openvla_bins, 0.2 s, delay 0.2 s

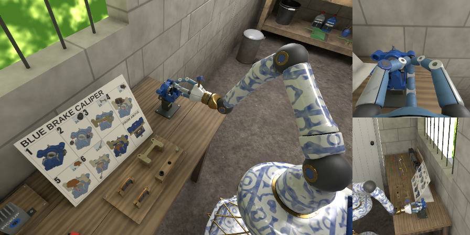R -1 -158 981, -85 -43 30, 43 -24 87, 1, tips 0 -10 145, 7 3 144, -7 3 144. Base. Camera 786, 5 -65 -76

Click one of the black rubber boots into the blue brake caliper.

131 129 127 128 128 128 0 128 120 130 136 133 132 120 133 131 128 128 128
